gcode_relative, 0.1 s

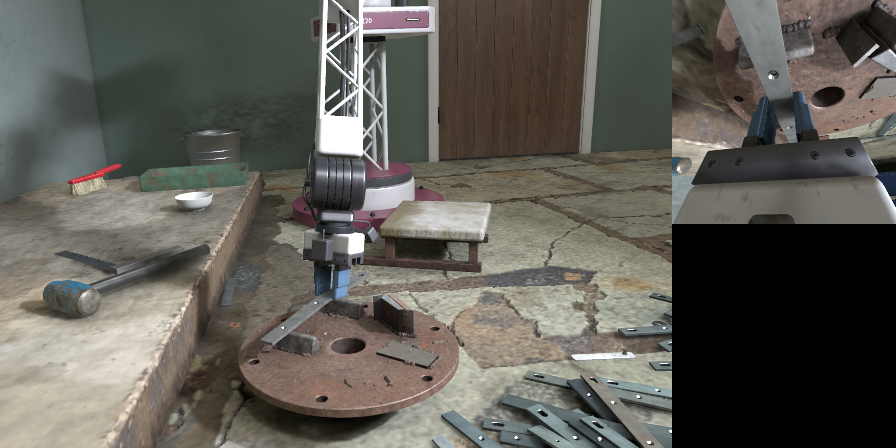R 998 -458 27, 14 -16 -98, 76 65 0, 24. Camera 1885 -723 404, -92 29 -27, 31 95 -5

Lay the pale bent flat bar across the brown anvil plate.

G91 G1 X-0.3 Y0.1 Z-6.3 A0.1 B0.1 C0.0 S0.2
